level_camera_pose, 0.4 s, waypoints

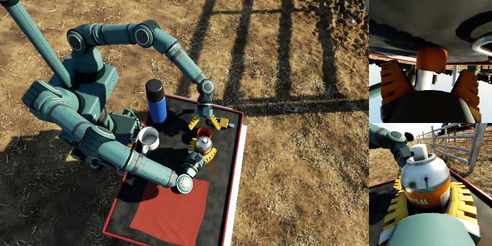R 104 856 341, 49 15 86, 87 0 -50, 61. L 112 890 433, -1 58 -82, 100 1 -1, 87. Camera 936, 2 88 47, 100 -2 0
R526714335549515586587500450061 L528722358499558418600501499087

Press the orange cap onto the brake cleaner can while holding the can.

R526714335549515586587500450052 L528726353499557418600500499087
